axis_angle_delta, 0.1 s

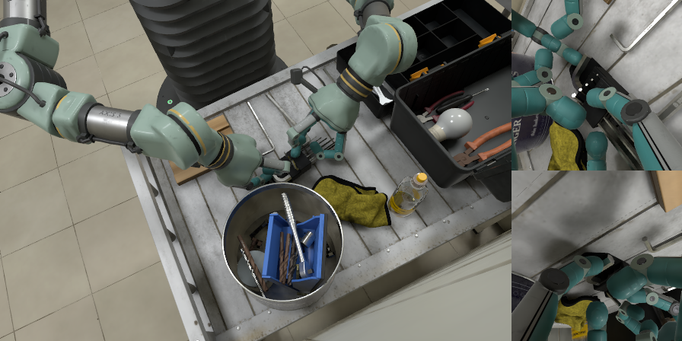R 574 -66 18, 6 45 -89, -42 82 38, 10, tips 0 -2 147, 16 9 109, -16 10 108. L 566 5 35, 7 -74 -67, -92 21 -32, 11, tips 0 -3 145, 16 -10 108, -16 -10 108. Base. Camera 858 -147 643, -43 9 -90, 44 89 -12

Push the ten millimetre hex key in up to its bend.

right position: 0.5 -0.6 0.1; rotation: 1.00 0.01 0.00 0.2; gripper: 1.1; thumb: 0.0 0.4 -0.2; index: 0.0 0.0 0.0; middle: 0.0 0.0 0.0
left position: 0.0 0.1 -1.0; rotation: 0.78 0.60 0.17 1.0; gripper: 1.8; thumb: 0.0 1.6 0.7; index: 0.0 -0.1 0.0; middle: 0.0 0.0 0.0
base: 0.0 0.0 0.0
